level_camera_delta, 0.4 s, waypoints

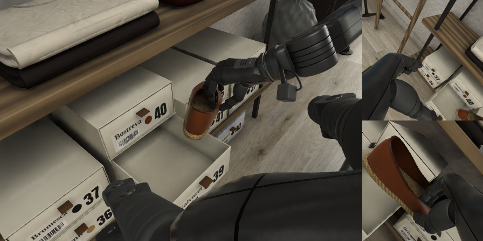R 61 381 476, -28 94 18, -89 -32 32, 6, tips 16 33 124, 21 52 125, 4 55 125, -13 62 121, -28 52 109. L 18 106 87, -13 58 80, 92 -23 32, 96, tips 15 12 123, 21 -106 124, 4 -106 125, -13 -107 122, -28 -104 102. Camera 654, -4 67 74, 100 6 0

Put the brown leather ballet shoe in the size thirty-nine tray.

R455490429490477505494t500517494i499491496m500495497r500499500l500501500 L500500500500500500500
